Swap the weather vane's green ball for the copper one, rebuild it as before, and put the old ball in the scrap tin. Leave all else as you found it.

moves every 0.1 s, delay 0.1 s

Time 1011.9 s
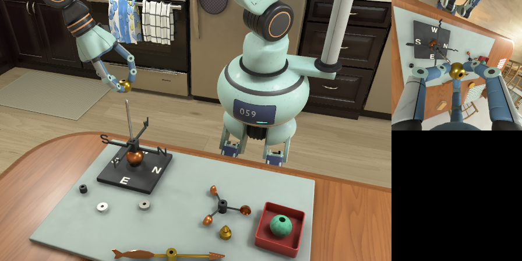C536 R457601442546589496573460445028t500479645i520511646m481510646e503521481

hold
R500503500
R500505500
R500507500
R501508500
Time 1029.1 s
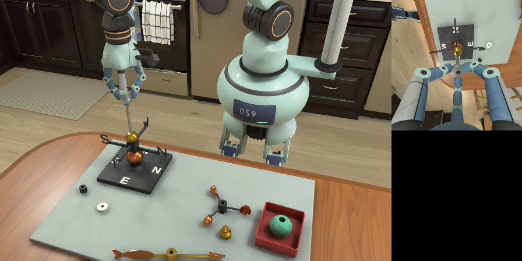C536 R459611442499600500420500440023t500482646i519510646m485511646e523506483

Rt500506498i490496496m508495497
R500499500t500501500i500499500m501500500
R500496499t500498500i502501500m498501500
R499493498t500496500i503502500m497502500
R499489498t500491499i506504499m493503499
R500488499t500491499i504503500m493502500
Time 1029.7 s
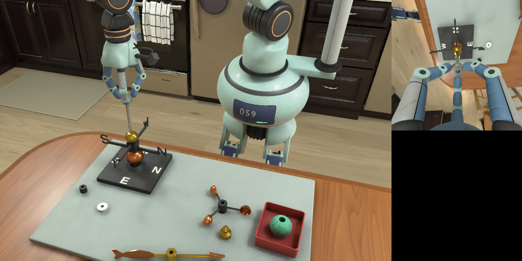C536 R459609442500600500420500440028t500479647i521511647m483513646e523506484

R500493500t500495500m495501500
hold
hold
hold
Rt500505501i496498501m503497501
Rt500504502
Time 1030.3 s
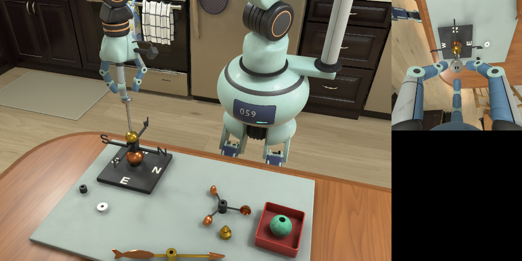C536 R458606442500600500420500440040t500472647i525514647m476515646e524506484

Rt500505501
Rt500507500i496498501m504498501
Rt500508498i495497500m504498500
Ri495497500m505497500
Ri494496498m505497499
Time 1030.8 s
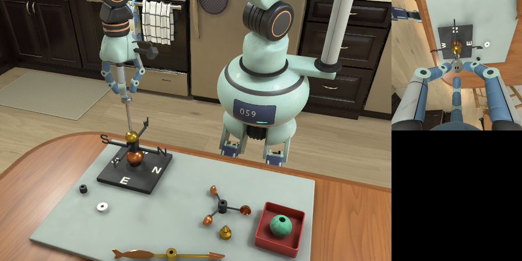C536 R458606442500600500420500440026t500481648i519511648m481511648e524506484

Rm504497499
Rt500501500
hold
Rm501500500
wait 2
R500503500
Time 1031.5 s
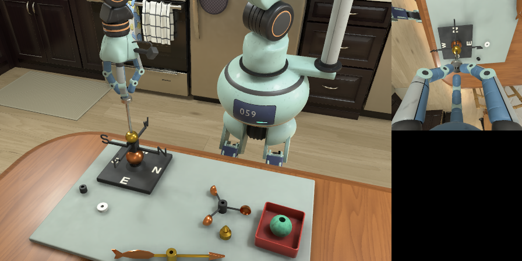C536 R458606442500600500420500440015t500485646i514508646m486508647e524506484

R500506500
R500509500
R500511500
R501515501
R500522501t500500501i500501501
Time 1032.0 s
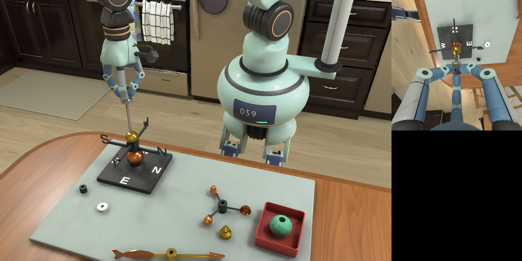C536 R458609442499600500420499440015t500485646i513507646m486508646e523506484

R500525500
R500526500t500499502m500499500
R500527500t500498502i502502502
R500526500i501501502
R500526500
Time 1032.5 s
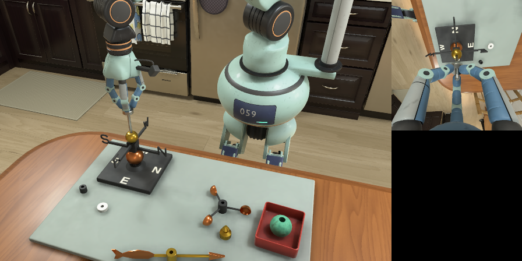C536 R458618442499600500420499440013t500485647i511507645m486508646e520509481

R500526500
R500526500
R500527500
R500526501
R500526501
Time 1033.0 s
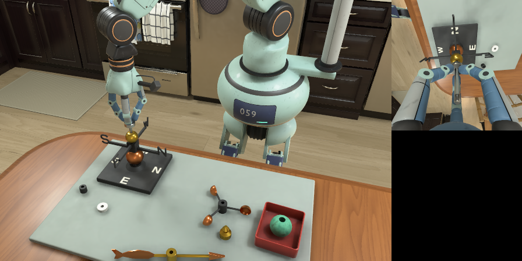C536 R458629442499600500420499440013t500485647i511507645m486508646e516512479

R500523500
R500519500
R501516501
R500515501t500499499
R500515500i501500501
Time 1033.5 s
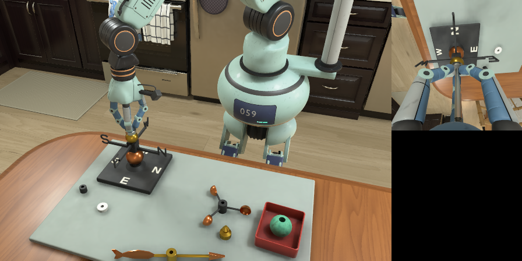C536 R459634442499600500420499440013t500486647i510507645m486508646e514515477

Rt500497499
hold
hold
R501507501
R501499501t500500501i501501501
R501482500t500499500i501500500m499500500
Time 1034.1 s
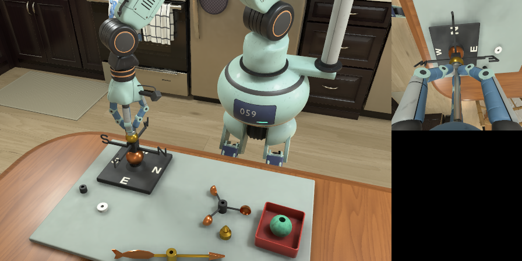C536 R458634442499600500420499440013t500484645i509505644m486507646e514515477

R501464500t500497500i502501500m497501500
R500452500t500493500i508504500m493504500
R500451500t500487501i515509502m488507501
R501459498t500489501i514508502m489507500
R502469494500498499500i510506501
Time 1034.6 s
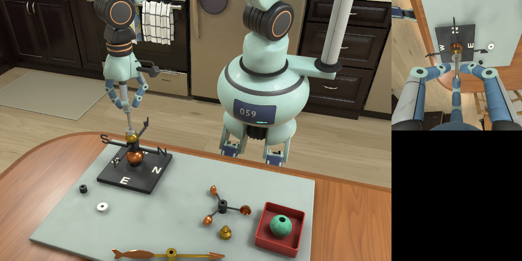C536 R459615442499600500420499440028t500476646i517510645m480511646e521508482

R505487486500495499500t500497501i505503501
R508503478500493500500
R512516468500489500500t500499500
R515524462500487500500i501501500
R517528458500486500500
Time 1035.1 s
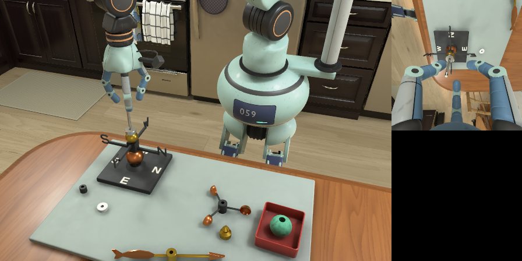C536 R462610432500600500427500431047t500469647i527515647m472516646e523508480

R517527458500485500500
R517527458500485500500
R516527459499486500500
R517528458499486500500
R517527458499486500500
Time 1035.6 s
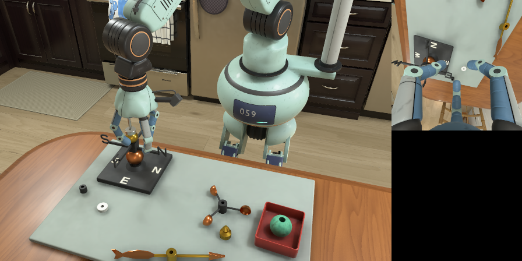C536 R471625409500600501449501414048t500468646i528516647m472516646e521519465

R516526458499486500500
R516527459499485500500
R517528458499485500500
R516527458500486500500
R516527459500486500500
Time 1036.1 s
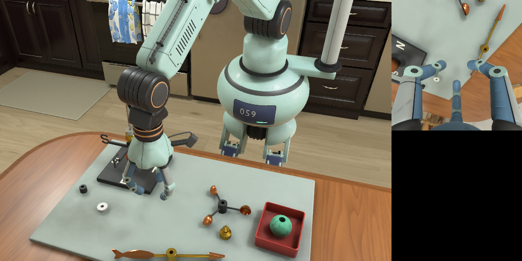C536 R480640386500600500475500403048t500468646i528516647m472516646e520535449

R516527460499486500500
R514526466499488500500
R510525475499491500500
R505525487
R501524496499499500500
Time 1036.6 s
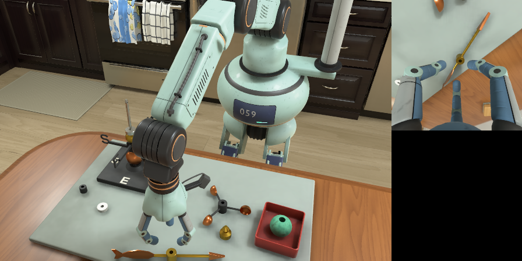C536 R488655366500600501498501400048t500468646i528516647m472516646e522556437

R500516500
R500508500
hold
hold
hold
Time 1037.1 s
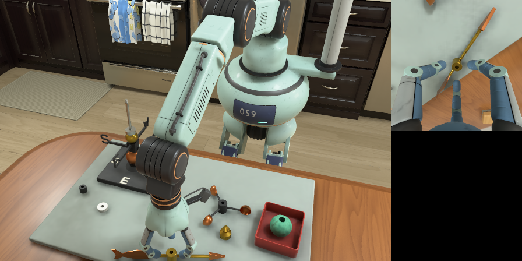C536 R488662365500600500499500400048t500468646i528516647m472516646e522561435

R501505501t500505500i496497500m503498500
R502510501500501500500
R502512501t500505500i496497500m503498500
R502511501t500505500i496498500m503498500
Rt500505500i496498500m503498500
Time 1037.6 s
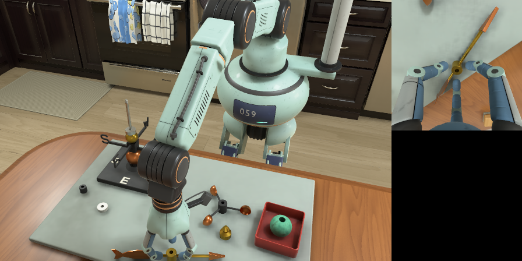C536 R489665366500600500498500400040t500473646i524514647m475514646e522562435

R500502500t500505500i496498500m503498500
Rt500505500i496498500m503498500
Rt500505500i496498500m503498500
Rt500505500i496497500m503498500
Rt500505500i495497500m504499500
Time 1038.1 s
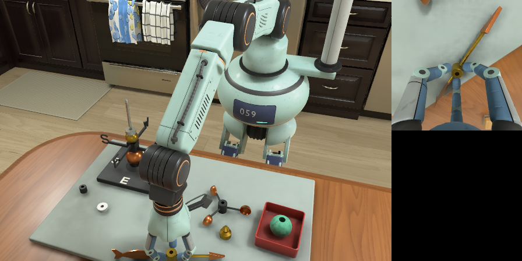C536 R489667366500600500498500400027t500481646i519511647m479511646e522563435

Rt500505500i495497500m504499501
Rt500499500i495497500m504498501
Rt500503498i497498498m503498498
Rt500509496i491495495m508494495
Rt500514493i486492491m514492491
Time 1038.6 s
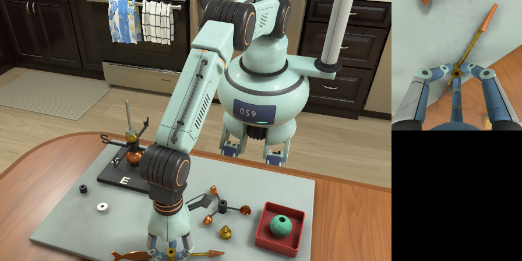C536 R489667366500600500498500400020t500483647i514508647m483510647e522563435

Rt500514493i485491491m515490491
R500499500
R500494500t500512494
R499488501
R498479505
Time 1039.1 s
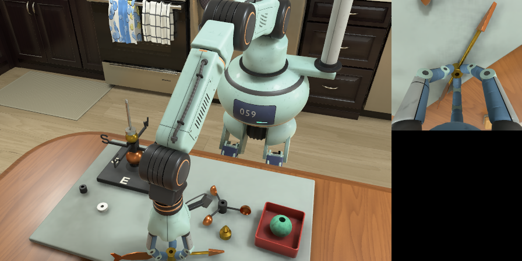C536 R489666366500600500498500400017t500486646i513508646m483511646e522563435

R496470510
R491468522
R487469533m514488491
R485469538
R484468541501499500500
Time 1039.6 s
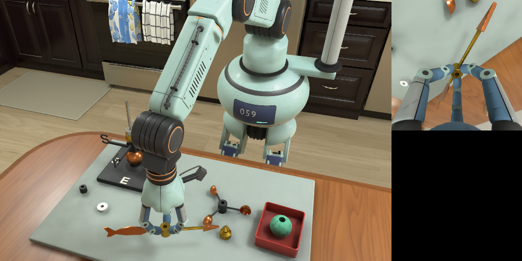C536 R486652375500600500498500400017t500486646i513508646m483511646e521546442

R484468541
R483468541
R483468541
R483468541500499500500
R483467541
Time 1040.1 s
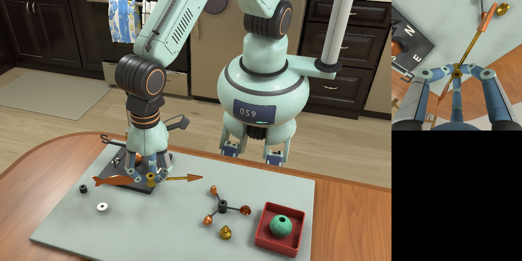C536 R477635397500600500499500400017t500485646i513508646m483510646e520526457

R484468541
R484469540501499500500
R484468540i487491492m514487491
R483468541
R483468541
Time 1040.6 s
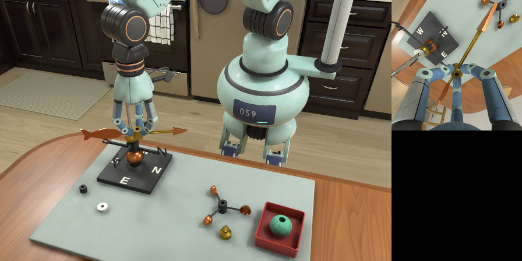C536 R468617420500600499501499400017t500485646i513508646m483510646e522512473

R485470538501499500500
R486472536
R489479528
R492487518
R496495508
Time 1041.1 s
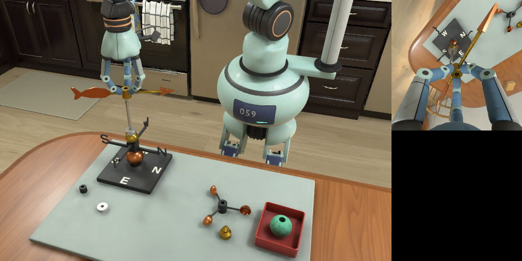C536 R460602440500600499502499400017t500485646i513508646m483510646e526505485

R499501502
R500502500
hold
R500500500
hold
hold
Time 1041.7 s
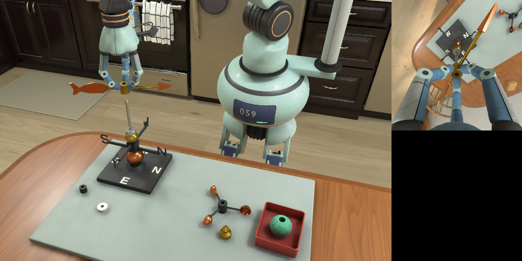C536 R459601442500600500502500400017t500485646i513508646m483510646e526504485

R500502500500501501500
R500505500500502501500t499512495m513486491
R500507500500503500500
R500508500500503500500
R500508500500503500500t499512494i489491493
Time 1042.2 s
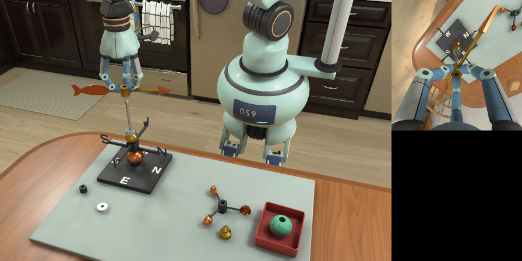C536 R459604442500600500498500400017t500485647i512508646m483509646e525505485

R500507500500503500500
R500506500
R500505500
R500505500
R500506500
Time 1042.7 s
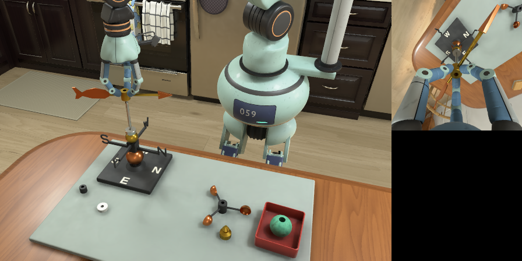C536 R459606442499600500495500400017t500484646i512508646m483509646e524505484

hold
Rt499513494i491491494m514488491
hold
hold
R499503500
R499502499t499514494i492491495
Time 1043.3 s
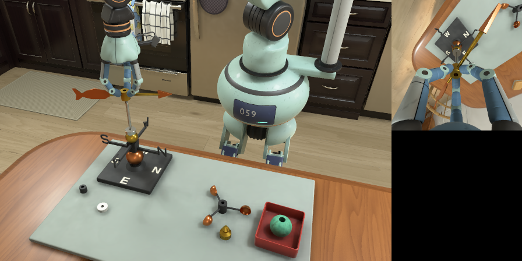C536 R459607442499600500495500400017t500484647i512508645m483508645e524505484

R500501498
R501501498
R502502499
R503501501
R502499503
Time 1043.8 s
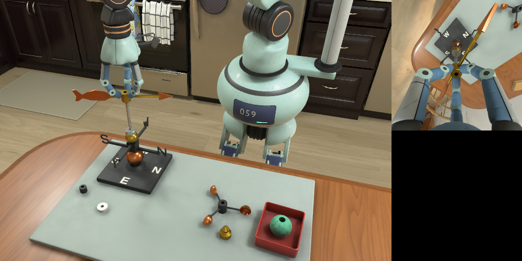C536 R459607441500600500495500400017t500484647i513507646m483509646e524506484

R501499504
R499499503t499514493i492491495
R498499503t499515492
R497499502
R497500501
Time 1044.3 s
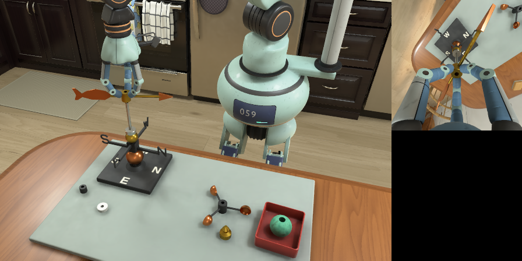C536 R459607442500600500495500400017t500485646i513508646m483510646e524505484

R498500500t499513493
R499500499t499512494m513485491
R500501500
R501502501
R501502501
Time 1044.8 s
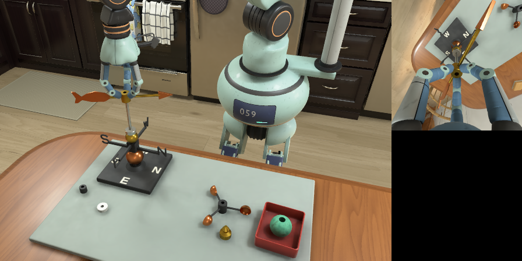C536 R459608442500600500495500400017t500485646i514507646m484510646e524506484

hold
Rt499513494i491493495
hold
R500500501
R501505500t499514493
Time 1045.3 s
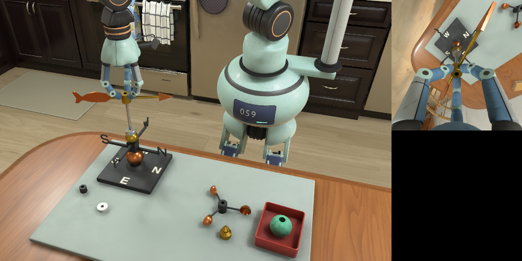C536 R459608442500600500495500400017t500485647i513507646m483510646e524506484

R501511499
R501521500t499513494i492493495
R501533500
R500534500
R500531500t499513493m513485491
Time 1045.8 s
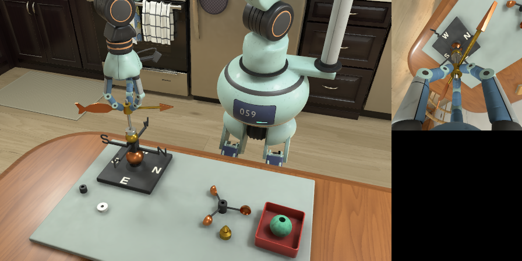C536 R459618442500600500495500400017t500484647i513507646m483510646e521508482

R501529500
R501524500
R500515500
R500507500t499514494m513486491
Rt499514493
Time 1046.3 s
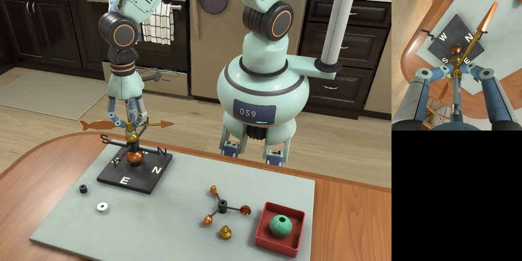C536 R459631442500600500495500400017t500484646i513507646m483509645e516513478

hold
hold
R501501500t499511495i494495497m511490494
R501498500t500504498i498498499m504495498
R500493500t500499500i501500500m499500500
R500485500t500497500i503501500m498501500
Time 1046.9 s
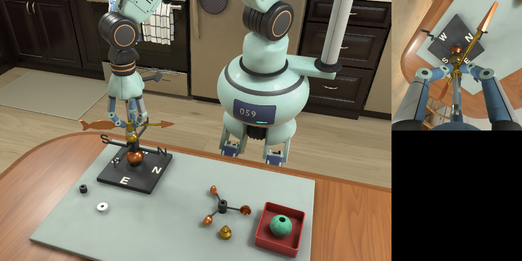C536 R459630442500600500495500400018t500484647i513507646m483509646e516513478

R500471500t500495500i504503500m496502500
R500460500t500487500i512508500m490506500
R500455500t500489500m494505500
R498458499t500493500i508505500m496503501
R490469494
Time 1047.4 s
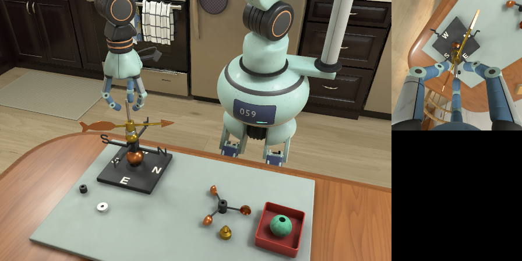C536 R459614442500600500495500400039t500472647i523513646m475514646e522507483

R482483489
R474501483
R468516480
R466529479
R467536479
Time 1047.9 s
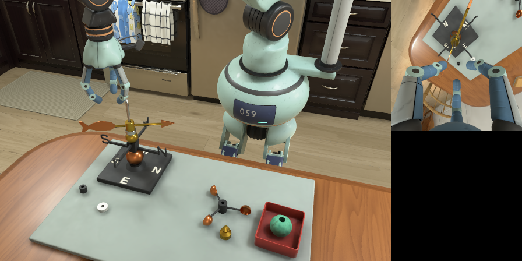C536 R448608435500600501495501400044t500470647i526515646m474515647e515513479

R467539479
R468539480
R470540481
R472544482
R479547487
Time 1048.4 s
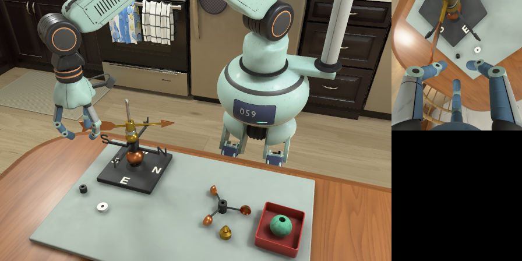C536 R431628424501600501495501400044t500470647i526515646m474515647e498535468

R486551491
R493551495
R497551498
R500541500
R501531500
